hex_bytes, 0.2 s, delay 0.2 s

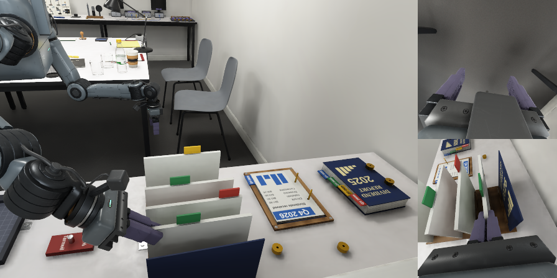R -84 412 330, 74 65 17, 23 0 -97, 8. L -255 676 1216, 0 100 0, 35 0 -94, 94. Base. Camera 1310, 3 52 86, 100 -5 0

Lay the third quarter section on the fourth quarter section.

8B77FA75D7FC8107FFFFF800800800800800800000800800800
